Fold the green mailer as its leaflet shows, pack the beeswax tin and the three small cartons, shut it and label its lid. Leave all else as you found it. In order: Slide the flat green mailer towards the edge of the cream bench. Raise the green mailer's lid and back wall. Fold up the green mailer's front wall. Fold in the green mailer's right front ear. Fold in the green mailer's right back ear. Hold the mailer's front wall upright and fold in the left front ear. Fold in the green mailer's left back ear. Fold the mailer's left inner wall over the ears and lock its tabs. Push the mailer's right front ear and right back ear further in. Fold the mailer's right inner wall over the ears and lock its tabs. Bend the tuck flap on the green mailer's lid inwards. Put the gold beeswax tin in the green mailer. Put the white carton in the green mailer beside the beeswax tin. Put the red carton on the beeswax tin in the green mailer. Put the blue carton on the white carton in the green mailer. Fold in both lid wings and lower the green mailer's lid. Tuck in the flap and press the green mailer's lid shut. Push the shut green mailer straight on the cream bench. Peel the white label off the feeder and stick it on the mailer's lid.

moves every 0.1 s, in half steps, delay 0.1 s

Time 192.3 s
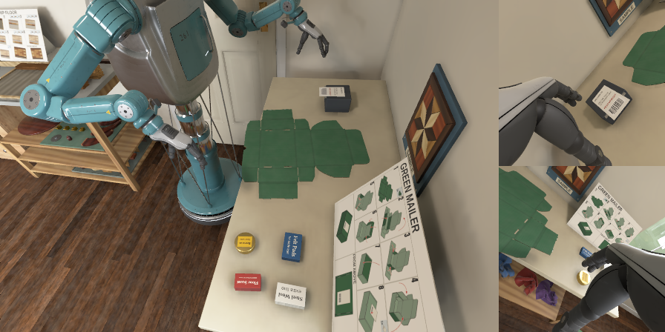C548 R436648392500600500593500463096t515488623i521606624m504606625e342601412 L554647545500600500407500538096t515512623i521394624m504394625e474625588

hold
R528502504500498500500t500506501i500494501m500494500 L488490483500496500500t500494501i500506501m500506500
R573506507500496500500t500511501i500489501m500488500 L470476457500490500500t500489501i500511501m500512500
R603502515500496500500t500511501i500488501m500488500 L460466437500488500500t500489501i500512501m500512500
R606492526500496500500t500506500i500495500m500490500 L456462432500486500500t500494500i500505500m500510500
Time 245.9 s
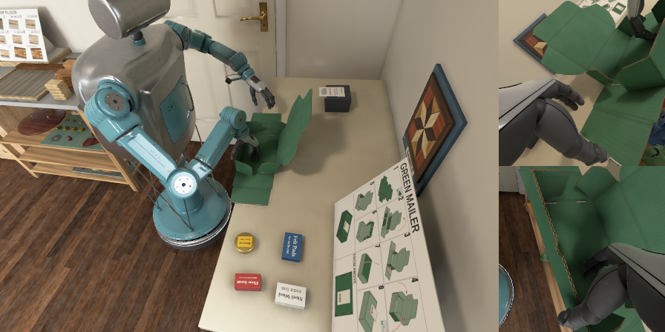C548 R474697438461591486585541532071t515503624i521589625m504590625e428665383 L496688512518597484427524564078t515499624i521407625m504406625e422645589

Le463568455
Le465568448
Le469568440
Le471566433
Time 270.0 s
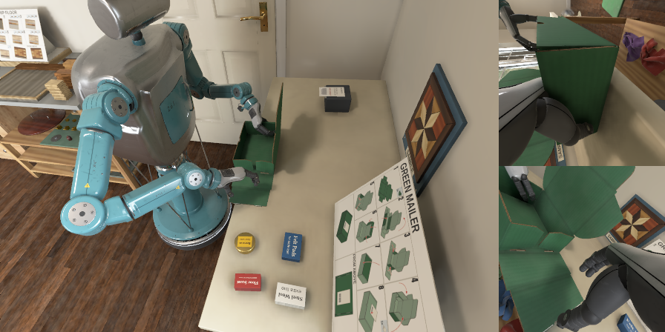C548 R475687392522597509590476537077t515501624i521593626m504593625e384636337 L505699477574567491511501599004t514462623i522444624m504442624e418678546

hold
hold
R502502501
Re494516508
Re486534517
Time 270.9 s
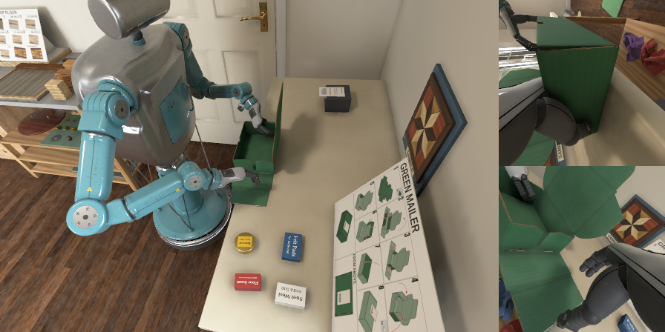C548 R476688392523597509590476537077t515501624i521593626m504593625e380648344 L505699477574567491511501599004t514462623i522444624m504442624e418678546

Re483568553
Re488568562
Re492566569
Re496564576
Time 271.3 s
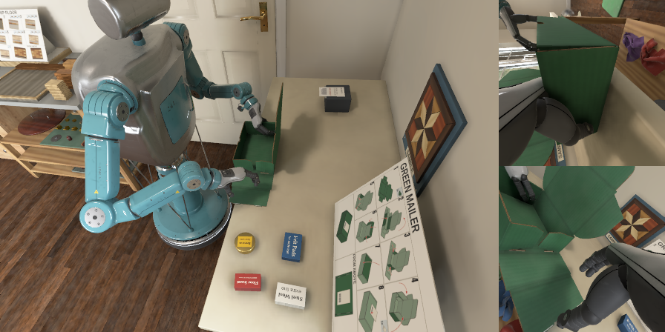C548 R476688392523597509590476537077t515501624i521593626m504593625e377662357 L505699477574567491511501599004t514462623i522444624m504442624e418678546

Re502562583
Re510558587
Re515552591
Re522544594
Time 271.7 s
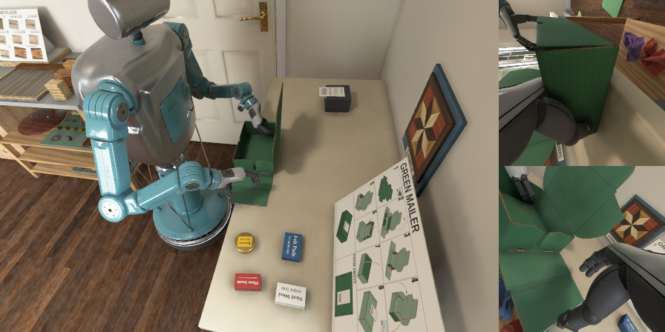C548 R475688392523597510590475537077t515501624i521593626m504593625e378674375 L505699477574567491511501599004t514462623i522444624m504442624e418678546

Re527536588
Re519520555
hold
hold
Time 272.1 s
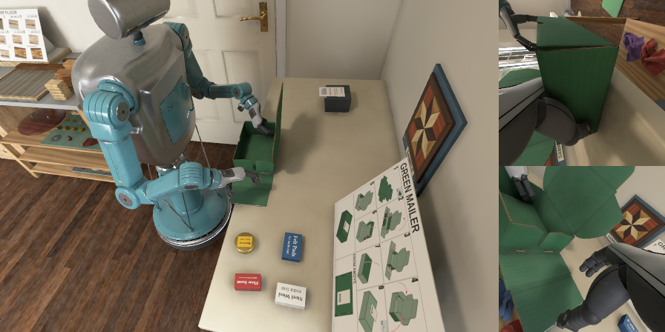C548 R476688392523597509590476537077t515501624i521593626m504593625e382679387 L505699477574567491511501599004t514462623i522444624m504442624e418678546

hold
R472518483509490483500t500502500i500499500m500498500
R443534463519482465500t500505500i500496500m500495500e393484505
R428542451525482457500t500505500e392478510
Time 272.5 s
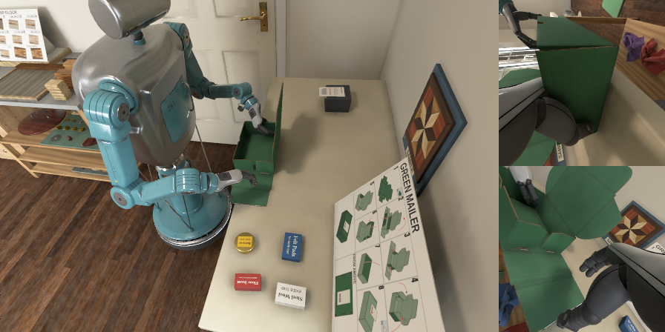C548 R470691389533593517583463541074t515502624i521592625m504591625e371677387 L505699477574567491511501599004t514462623i522444624m504442624e418678546

R433544453525482457500t500505500i500496500m500495500e424482517
R433554460525486457500i500499500m500499500e454492529
R432564469526490454500t500508500i500495500m500497500e479500534
R435578486525496457500t500501500i500499500m500499500e491500524
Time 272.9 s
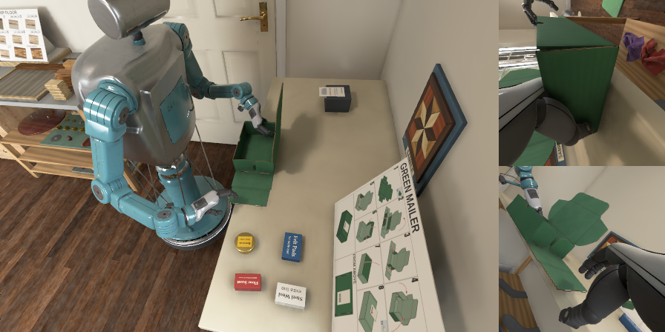C548 R456701381558573537562431539065t515508624i521588625m504587625e360675393 L505699477574567491511501599004t514462623i522444624m504442624e419679546

R448592501522502462500t500499500i500499500e502502508
R478598517517504474500e525508492
R512590526509502487500e544514487
R537550533501500496500e538512493
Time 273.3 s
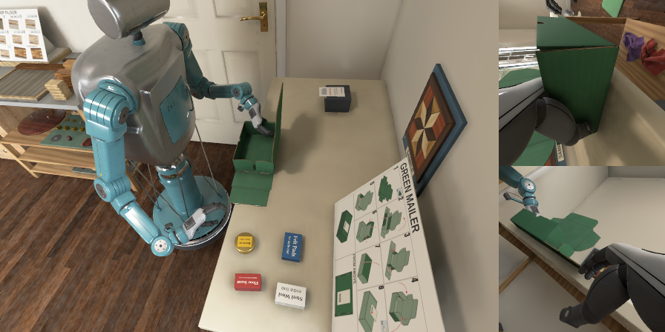C548 R451719384572553544546415528064t515507624i521587625m504586625e364677393 L505699477574567491511501599004t514462623i522444624m504442624e419678546

R546506534496500501500e511502495
R535460519491498505500e478490490
R520430498487496506500e459482481
R525418492483494505500
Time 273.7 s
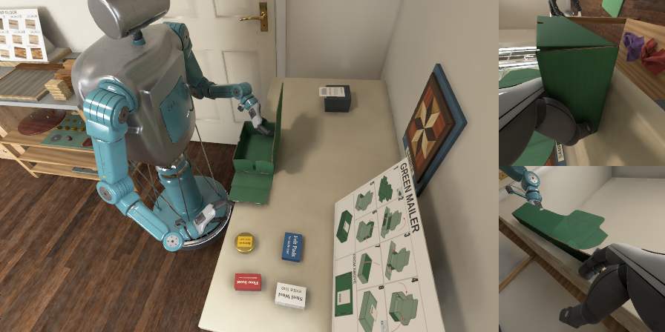C548 R458714388570557542547418533063t515507624i521587625m505583625e362676390 L505699477574567491511501599004t514462623i522444624m504442624e418678546

R541418496482494503500m499504501
R553420503482494501500m498509502
R550426512480492502500
R548432519477490499500m500501500
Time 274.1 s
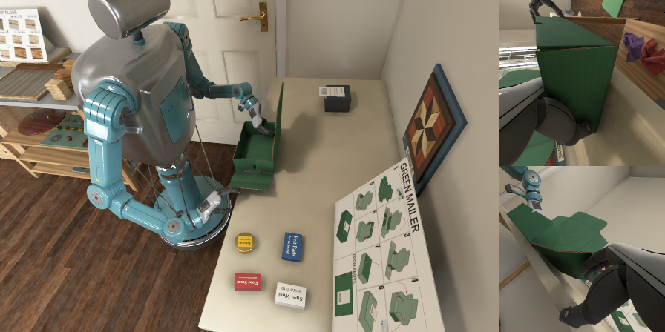C548 R467697388567565537546425547065t515507624i521586626m504588626e361673382 L505699477574567491511501599004t514462623i522444624m504443624e419678546

R549436523478490496500i501500500m501499500
R554442525479488492500
R549452531478486490500t499502500m500499500e545496461
R547458538479486487500i500501500e546498471
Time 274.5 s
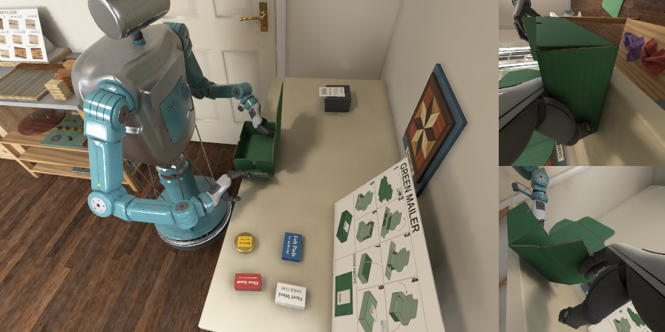C548 R477685394567567532538432563065t515506624i522586626m504587626e369672374 L505699477574567491511501599004t514462623i522444624m504442624e419679546

R546464542481486485500e547502482
R546470547481488485500e550504491
R543476552483488486500
R536482558485490486500i500502499
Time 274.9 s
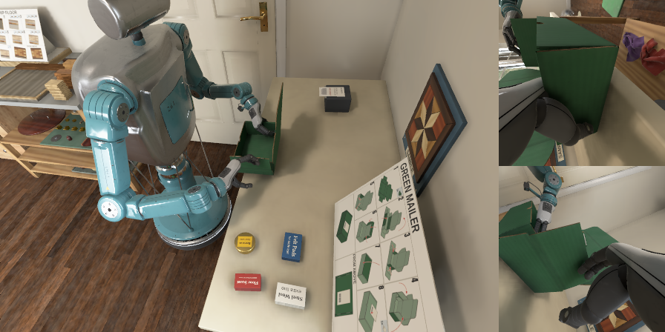C548 R486678403571564529525439575065t515507624i521586626m504587626e379672371 L505699477574567491511501599004t514462623i522444624m504442624e419678546

R531492562486494488500
R526502563486496490500
R521512563486498490500
R516524558487502491500
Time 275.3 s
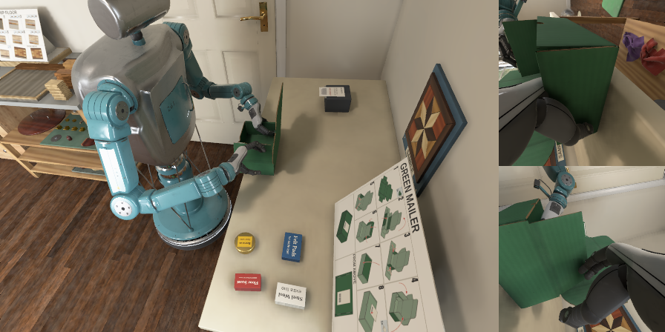C548 R492678416575561525517445582065t515507624i521586625m504587626e385675375 L505699477574567491511501599004t514462623i522444624m504442624e418678546

R512536553488506493500t500502500i500500501m500498500
R507544542490506495500t500505500i500497501
R503544530493506498500t500509500i500494500m500497499
R502530514t500501500i501500500m500499500
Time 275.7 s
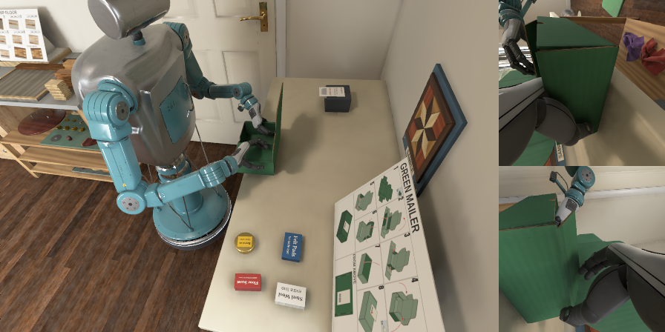C548 R494685425579559518519450585058t515511624i520583625m504585625e385678382 L505699477574567491511501599004t514462623i522444624m504442624e419678546

R501514504t500498500
R500506500500500500500
Ri501502500
R502502499
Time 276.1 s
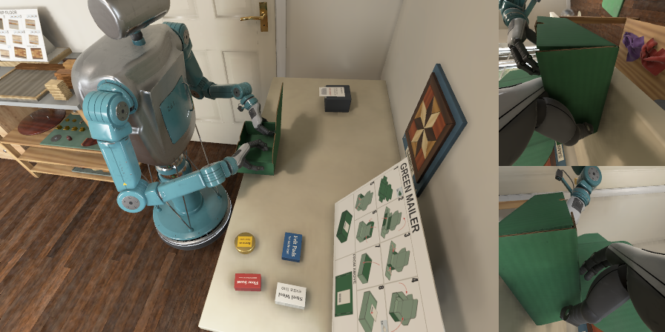C548 R494687425579559517519450585061t515509624i521585625m504585626e384678383 L505699477574567491511501599004t514462623i522444624m504442624e418678546

R504502501498500501500
R505508503487498504500
R506514505473498506500t500502500i500497500m500498499
R505518503467500508500t500505500e518504511
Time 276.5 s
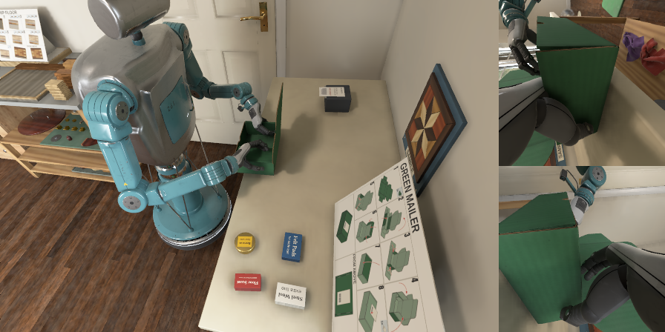C548 R494688426577562512519459589061t515509624i521585625m504584625e386678383 L505699477574567491511501599004t514462623i522444624m504442624e419678546

R505518503467500508500t500508500i500494501m500497500e518506518
R506518500469500507500i500496500
R506520498469500509500t500506500i500495500m500497500
R507520496473500508500
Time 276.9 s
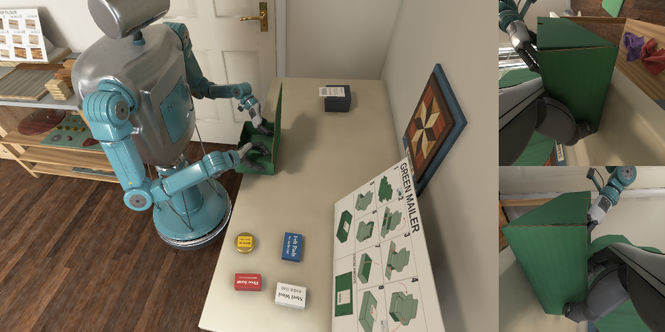C548 R494692425574568497521482596050t515517624i521581625m504581625e390679385 L505699477574567491511501599004t514462623i522444624m504442624e419679546

R507518496477502507500t500504500i500495500m500496500
R505516494483502505500t500504499i500495500
R505514494487500504500t500504499i500495500m500497500
R503516497489502504500t500504500i500495500m500497500
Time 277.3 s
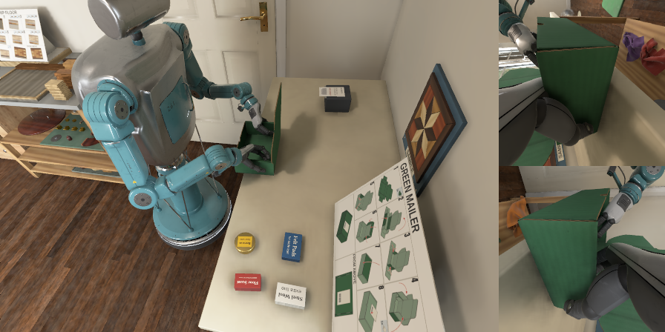C548 R495695424571569488522495598041t515521624i521578625m504577625e392679386 L505699477574567491511501599004t514462623i522444624m504442624e419679546

R502516499490504503500t500503500i500495500m500497500
R499512498494502502500t500503500m500497500
R498510494t500504500i501495500m500497500
R499508490t501505499i501494499m500496499
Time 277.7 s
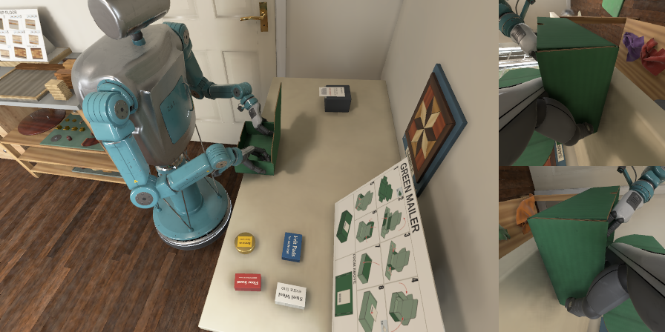C548 R495697423570569483523500597035t515525624i520574625m504574625e392679387 L505699477574567491511501599004t514462623i522444624m504442624e418679546

R499506490t500505499
R500504492t500506499i500493499m500496500
R500502492t500506499i500493499m500497500
Rt500506499i500492499m500497500
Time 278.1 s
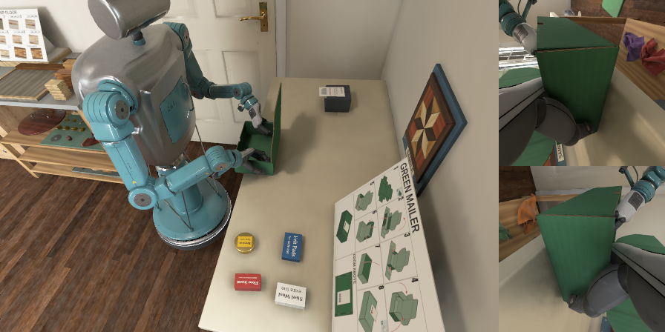C548 R494698422570569484523500597025t516531623i521571625m504570625e392679386 L505699477574567491511501599004t514462623i522444624m504442624e419679546

Rt500506498i500491498m500496499
Rt500506498i500490498m500496499
Rt501507498i499489498m500496499
Rt501508498i499489498
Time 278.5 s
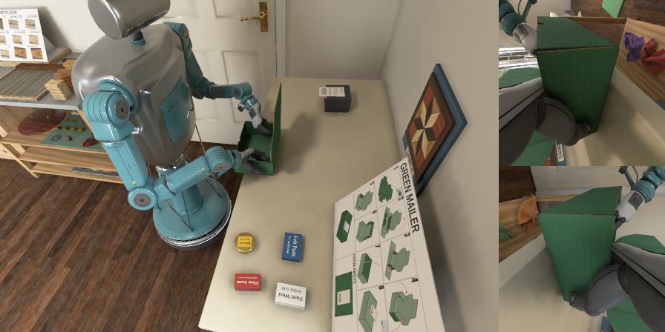C548 R494698422570569484523500597021t516533622i521570625m504567624e392679386 L505699477574567491512501599004t514462623i522444624m504442624e419678546

Rt501509498i499489498m500497500
Rt501511497i500488497m500496499
Rt501512497i500487497m500495499
Rt501514496i500485497m500494499
Rt501515495i499485496m500494498
Rt501516494i499484495
R503502497t501517494i499483495m501494498
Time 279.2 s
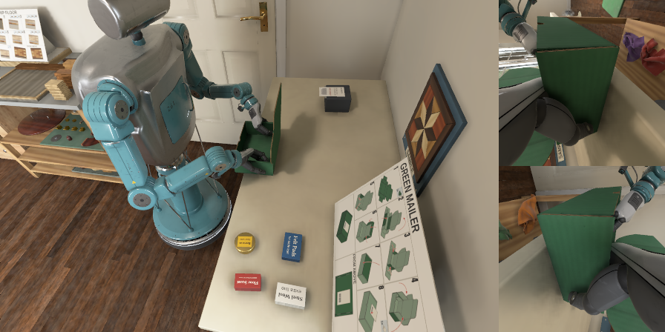C548 R494698422570569484523500597019t516533623i521569625m504566625e391679386 L505699477574567491512501599004t514462623i522444624m504442624e419678546

Rt502518493
hold
Rt502520493i500482495m500493498
hold
Rt502521491i500481494m500492497
hold
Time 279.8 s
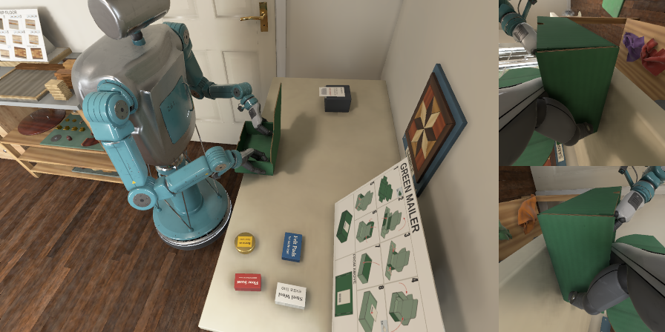C548 R494698422570569484523500597018t516534623i521568625m504566625e392679385 L505699477574567491512501599004t514462623i522444624m504442624e419678546

hold
hold
hold
hold
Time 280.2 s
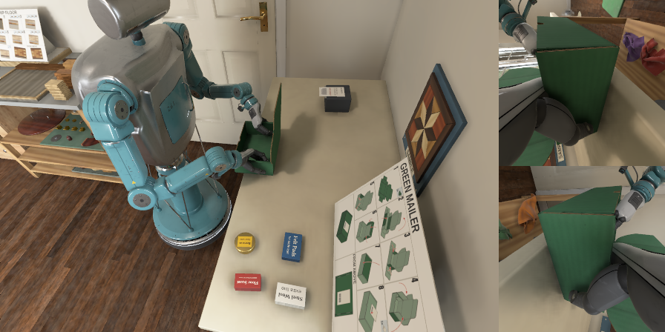C548 R494698421570569484523500597014t516536622i522565625m504564624e392679385 L505699477574567491512501599004t514462623i522444624m504442624e419678546

Rt500513496i499490497m500497499
hold
Rt501515495i499490497
Rt501512496i499492498m500499500
Rt501515494i499489497m500496499
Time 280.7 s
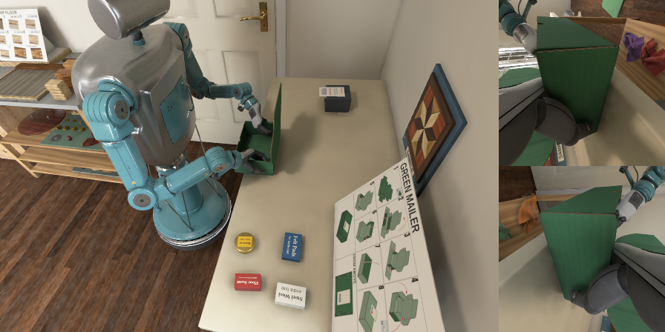C548 R494698421570569483523500597012t516536622i520563625m504563624e392679385 L505699477574567491511501599004t514462623i522444624m504442624e419678546

Rt501518493i500487496m500494499
Rt502521492i500485495
Rt502522491i500485495m501494498
Rt502523491i499484495m501493498
hold
Ri499487495
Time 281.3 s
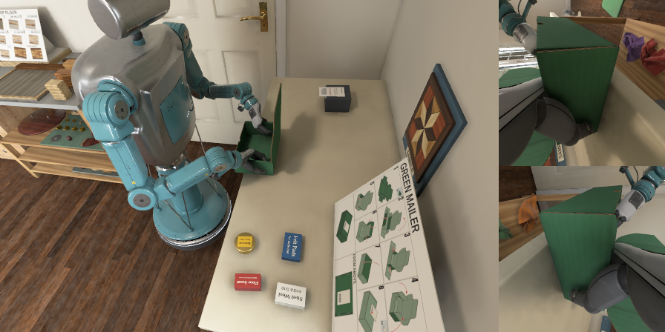C548 R494698421570569483523500597007t516538622i521559624m505560624e392679385 L505699477574567491511501599004t514462623i522444624m504442624e419678546

Rt502522490i499489496m500494498
Rt502523490
hold
Rt503523490
hold
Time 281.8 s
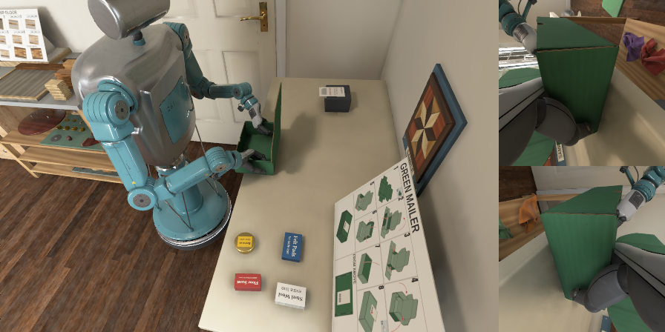C548 R494698421570569483523500597004t515539622i521557624m504559624e392679385 L505699477574567491511501599004t514462623i522444624m504442624e419678546

R501502504500500500500t503520492i500490496m500495498
R504508505498500494500t502516493i500493497m500496498
R504516505497500490500t502514495i500494498m500497499
R503520503t502512495i500496498m500498499
R505522503499500498500t502511496i500497499
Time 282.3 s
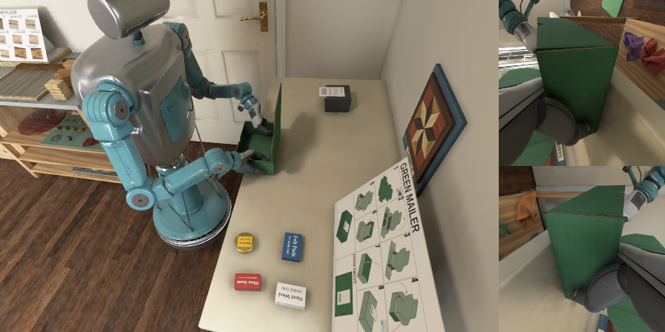C548 R495698421573566482524500597005t515538623i521557624m504559624e390679386 L505699477574567491511501599004t514462623i522444624m504442624e419678546

R505526503t502510497i499495498
R504530501t502510497
Rt502510497i500496499
Rt503510497
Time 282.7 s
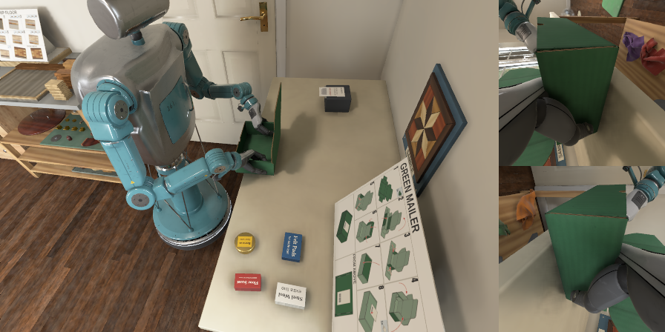C548 R495699421572567483524499597006t513536623i520556623m504558624e390679386 L505699477574567491511501599004t514462623i522444624m504442624e419678546

Rm500499500
Ri500497499
hold
Rt503510497
Rt503512496i499496498 L502514499t504477490i498513494
R508510500496498495500t504515495i499494498m500498499 L502506499t504479492i498512495m501506498
R512498498496496495500m500497499e504500501 L506498498t503481492i498511495m501505498
R520496492498498494500t504516495i500493498 L516496491t503482493i499510496
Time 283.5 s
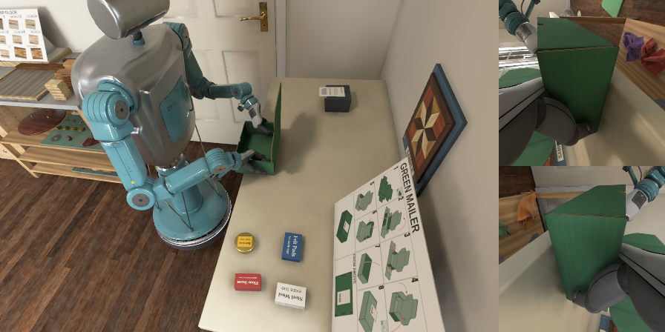C548 R495699421572567483523500597005t514537623i520556624m504558624e391679386 L505699477574567492511500599004t514462623i522444624m504442624e419679546

R526498488499502496500i500492497m500496499 L528496483499504496500m500504498
R524500484499504496500t503516495i500491497 L532498480t503483493
R526500484 L532500480499504498500t502483493i499509496
R526502484499504498500 L531500478499504498500
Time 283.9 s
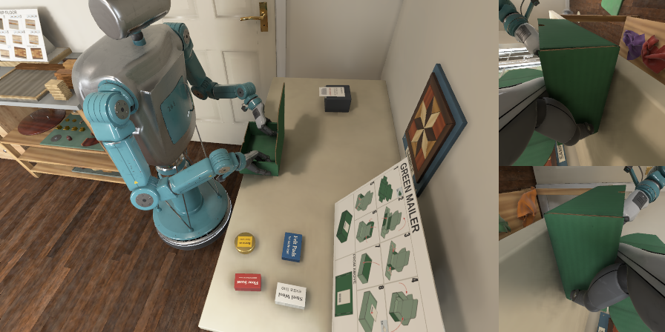C548 R500698418573566481524500597005t514537623i521557624m504558625e395678385 L511698474574566490513500599004t515463623i522444624m505443624e426678543

R524502484 L530500481499504498500t501487496i499507498m500503499e530498481
R516508491 L519500488500504500500t500495499i500502500m500501500
R505512496 Lt500501500i500499500m500499500
R500516500 Li500499500m500498500
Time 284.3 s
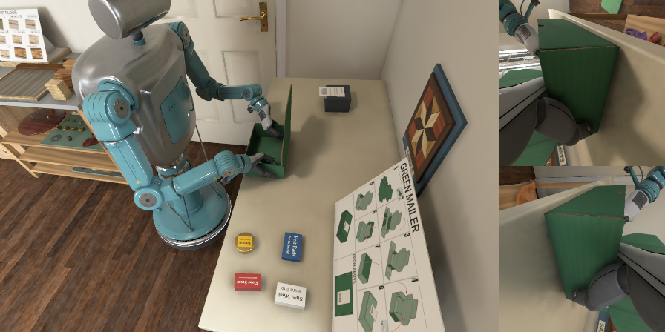C548 R504699415572566480526500597005t514537624i521556624m504558625e398678384 L516698471574566489515500599006t515464624i522444625m504442625e430678541

R500520500 L498494499t500501500i500498500
R500520500499500498500 L490466501500500500500t500501499i500497500m500497500
L482436503501500504500t500505499i500494500m500494500
L476424505503500516500t500513500i500488501m500488501
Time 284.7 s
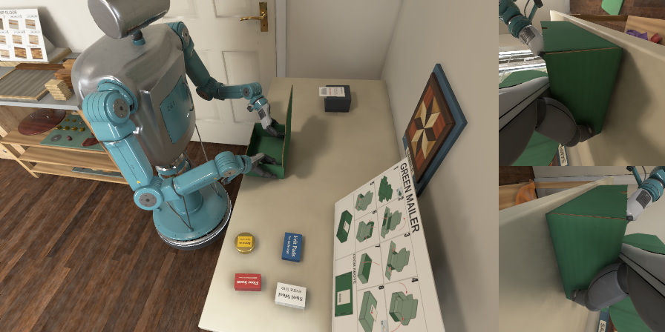C548 R504699416572566480527500596005t513537623i521556624m504558625e398678385 L514693471574566488516500599011t515467624i522441625m504440624e431678541

L475428506502498529500t500518500i500486501m500487501e544492487
L478438509500494535500t500512501m500490501e545492478
L482446510495486539500t500505500i500494500
L489442512487474546500
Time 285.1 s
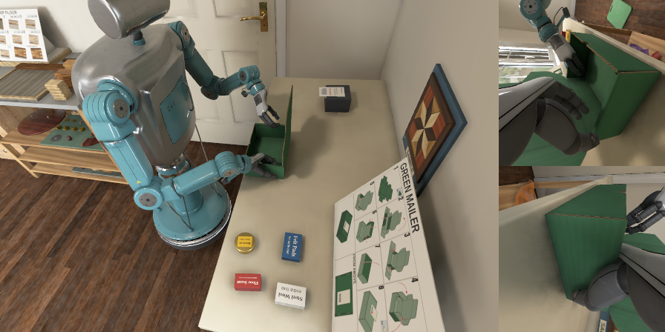C548 R504699416572567480527500596005t513537623i521556624m504558625e398678385 L508679473560580491513502599041t515482624i522427626m504426625e440676538

L492438515480462552500t500499500m500499500
L495438518477454553500e546484480
L500442519476452551500e543482491
L502444520473452550500i499499500e540478507
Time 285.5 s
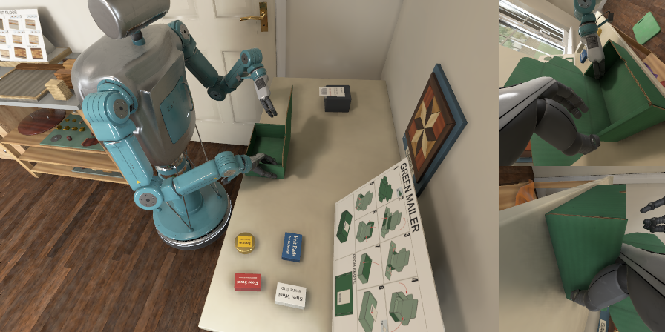C548 R504699416572567480527500596005t513537623i521556624m504558625e398678385 L505667477530595490481516597041t515482624i522426625m504425625e449673533

L503444518470452551500e536476521
L507444515465452548500e528478525
L510442512461454543500e517486514
L510442505455456539500e503498491
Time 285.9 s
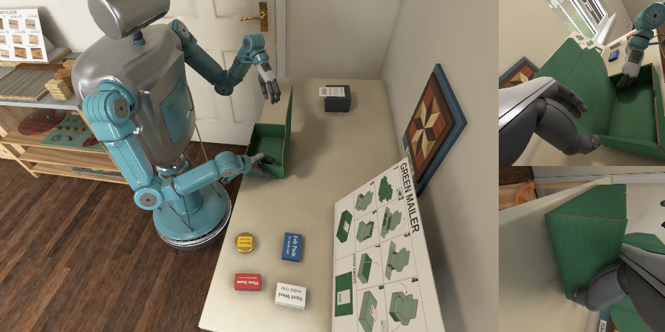C548 R504699416572567480527500596005t513537623i521556624m504558625e398678385 L504654480501596473443523579042t515482624i521425625m504425625e455669537

L513440500450456536500e496508474
L522440495445458531500e492508481
L534438488445460525500e496504493
L552440478453470517500e509496495
